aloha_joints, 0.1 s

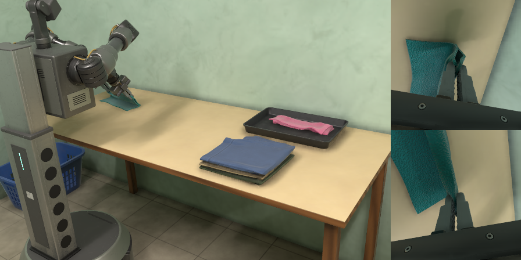R joints 107 -16 -122 101 -74 -20 -50, 534 8 69, 59 -13 -80, 78 -17 60, 5. L joints 103 40 -121 118 -45 -34 56, 583 234 70, 58 -13 -80, 78 -18 60, 6. Torso joints 642. Base. Camera -1057 -1583 797, 74 54 -39, 57 -82 -6
[1.791, 0.694, -2.118, 2.051, -0.790, -0.586, 0.972, 0.06, 1.861, -0.277, -2.127, 1.757, -1.299, -0.346, -0.880, 0.05, 0.642, 0.000, 0.000, 0.000]

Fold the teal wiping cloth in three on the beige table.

[1.781, 0.704, -2.119, 2.066, -0.778, -0.616, 0.966, 0.05, 1.854, -0.297, -2.137, 1.762, -1.316, -0.362, -0.847, 0.00, 0.642, 0.000, 0.000, 0.000]
